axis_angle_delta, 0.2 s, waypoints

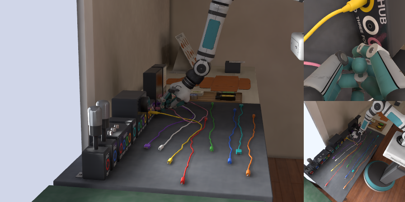R 689 -13 36, 64 -1 -77, 22 -96 20, 18, tips 0 19 117, 7 -2 144, -1 10 146, 17 -14 97, 23 8 75. Base. Camera 360 1984 519, 19 -96 -21, -98 -19 0

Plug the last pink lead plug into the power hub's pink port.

position: 0.3 0.0 0.0; rotation: 0.00 -0.99 0.16 0.2; gripper: 2.5; thumb: 0.0 0.9 -1.7; index: -0.7 1.6 -0.8; middle: 0.1 -2.3 -1.1; ring: -0.5 -0.3 -0.3; little: -0.4 -0.2 1.8
base: 0.0 0.0 0.0
